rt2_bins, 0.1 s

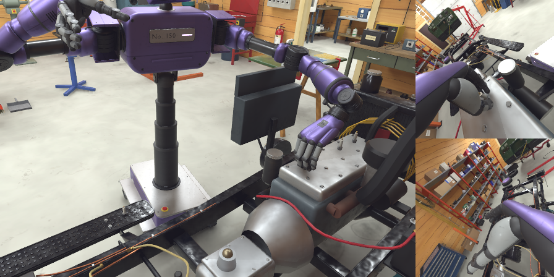R 624 -460 1492, 85 45 -27, 43 -89 -14, 168, tips 26 -19 216, 37 182 218, 7 183 219, -22 184 213, -49 181 180. L 910 362 892, 1 -2 -100, 2 100 -2, 26, tips 27 -56 218, 36 -108 220, 7 -108 219, -22 -109 213, -48 -112 191. Camera 1799 -675 1677, -77 43 -47, 46 88 5

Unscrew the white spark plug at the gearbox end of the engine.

0 128 128 128 128 128 128 0 128 128 128 128 128 128 128 128 128 128 128 128 128 128 128 128 128 128 128 128 128 215 128 128 128 128 128 128 128 128 128 128 128 128 128 128 128
